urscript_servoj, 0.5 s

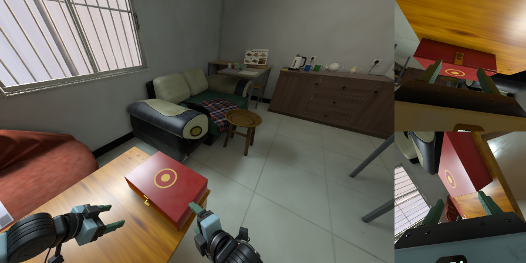R joints 32 8 -43 128 0 -65 -77, 421 31 752, 64 54 -55, -49 -27 -83, 81. L joints 5 69 -2 128 49 -40 10, 419 338 711, 55 -32 -77, 50 87 0, 83. Torso joints 331. Base. Head 5 35. Camera 226 8 1249, 82 7 -57, 9 -100 0
servoj([0.5502, 0.1466, -0.7474, 2.2346, 0.0081, -1.1390, -1.3522]) # right
rq_move(67) # right
servoj([0.0956, 1.2097, -0.0395, 2.2387, 0.8592, -0.7031, 0.1826]) # left
rq_move(63) # left
set_torso([0.331])
set_base([0.000, 0.000, 0.0000])
set_head([0.0877, 0.6114])

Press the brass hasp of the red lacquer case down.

servoj([0.5180, 0.1751, -0.7175, 2.3696, 0.0194, -1.2965, -1.3217]) # right
rq_move(25) # right
servoj([-0.1559, 1.3091, 0.2749, 2.3394, 0.9816, -0.8185, 0.2167]) # left
rq_move(24) # left
set_base([0.000, 0.000, -0.0001])
set_head([0.0904, 0.6120])
